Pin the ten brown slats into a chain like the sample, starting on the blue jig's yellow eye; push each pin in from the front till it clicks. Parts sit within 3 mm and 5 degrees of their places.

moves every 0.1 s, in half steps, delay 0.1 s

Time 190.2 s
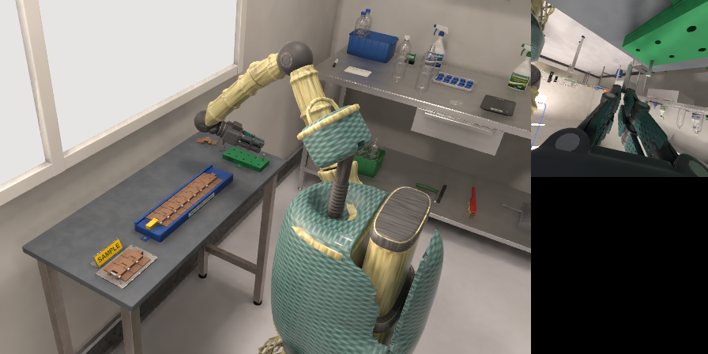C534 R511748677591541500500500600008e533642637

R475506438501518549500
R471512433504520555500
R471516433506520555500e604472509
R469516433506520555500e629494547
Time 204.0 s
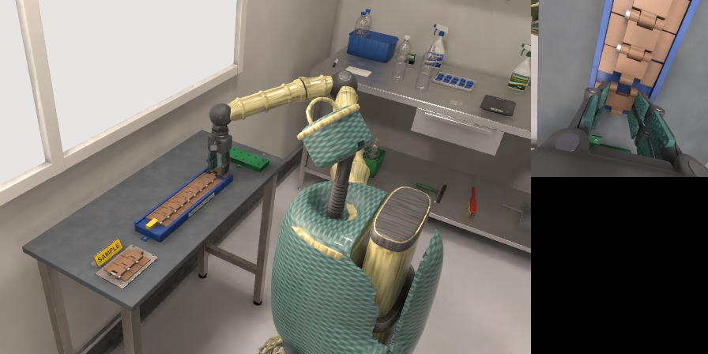C534 R474765655500600500412500548041e586683690

R497500492
hold
hold
R495500491
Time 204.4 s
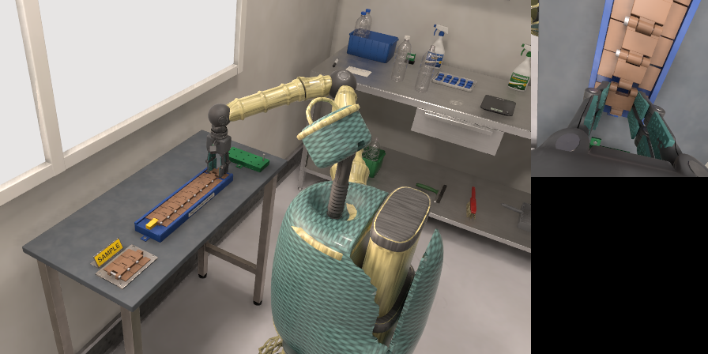C534 R473765654500600500412500548041e585682690

R492500485
hold
R499500496500500500512
hold
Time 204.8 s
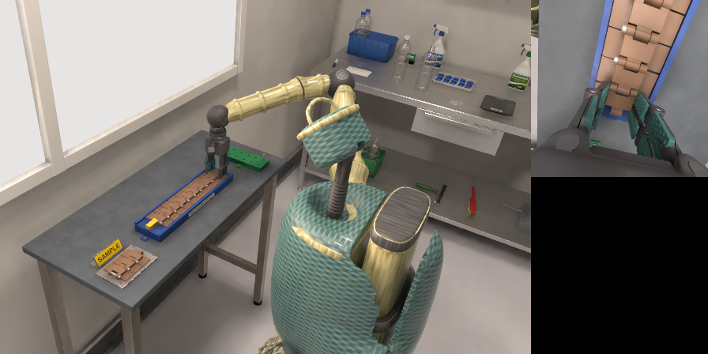C534 R472765652500600500412500548041e583682689

hold
hold
R500496498
R500480500
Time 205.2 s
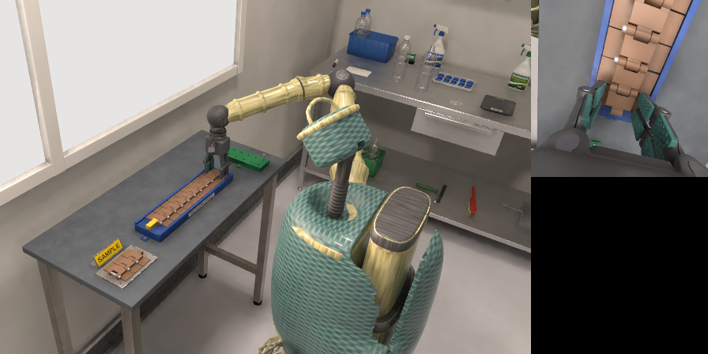C534 R472765652500600500412500548054e583682689

R502464500500502500500
R509454507507506497500
R522454517516510490490
R538468532527516482500
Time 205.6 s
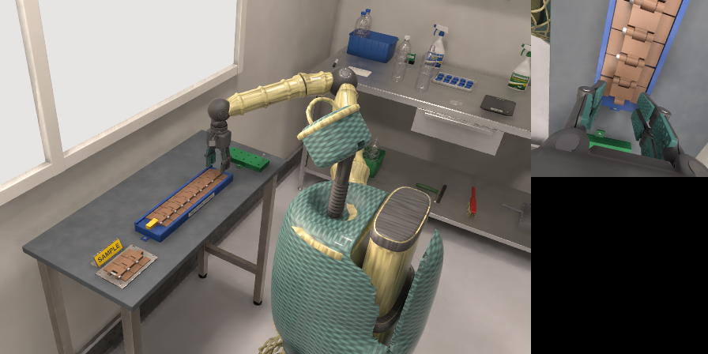C534 R474758653502600504414500551054e585679688

R553484542534522475500
R558492549539526471500
R563496554539530467500
R563496552538530463500
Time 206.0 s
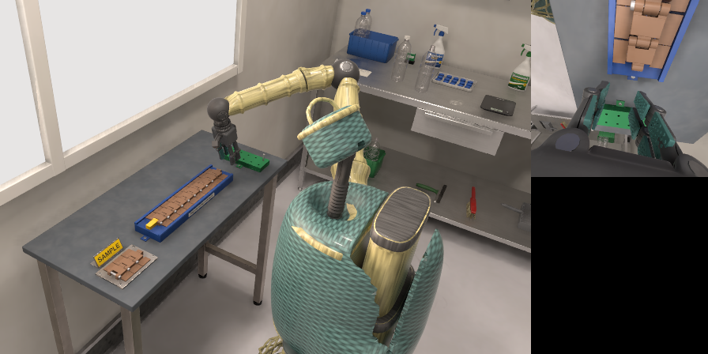C534 R485754663523594526424500565044e584669682

R565496552538528459500
R564498550536528459500e443446449
R564496550535530457500e434438440
R562492549531530456500e434458452
